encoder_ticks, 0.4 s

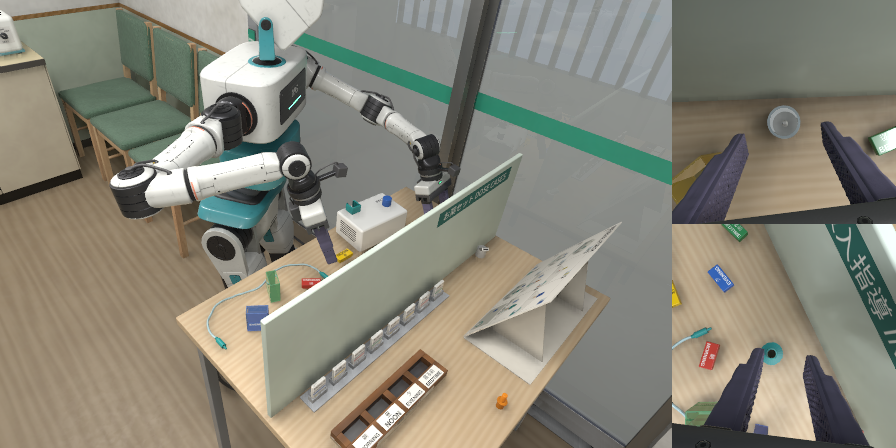R joints 90 97 -79 128 -86 80 5, 368 -376 261, 28 13 -95, 45 -89 1, 41. L joints 66 7 -69 66 -129 76 31, 618 -6 116, 34 -15 -93, -40 -92 0, 75. Torso joints 392. Base. Camera 568 -1156 972, -18 77 -62, 96 27 5
3073,3149,1145,3510,1074,2962,2107,41,2803,2132,1258,2802,575,2914,2399,75,392,0,0,2048

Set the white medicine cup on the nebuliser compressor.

3073,3146,1145,3510,1072,2963,2111,41,2798,2121,1254,2777,571,2898,2390,75,392,0,0,2048
